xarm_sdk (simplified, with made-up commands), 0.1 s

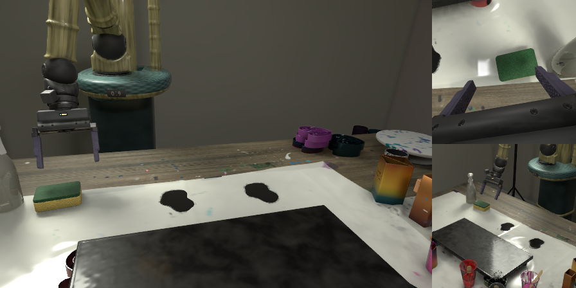R 543 -14 89, 51 15 -84, 27 -96 0, 110. Camera 1209 248 402, -92 13 -38, 12 99 4
arm.set_servo_cartesian([543.2, -13.6, 89.2, -180.0, -32.3, 15.9])
arm.set_gripper_position(850)

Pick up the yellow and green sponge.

arm.set_servo_cartesian([558.8, -20.0, 84.8, -180.2, -32.8, 16.0])
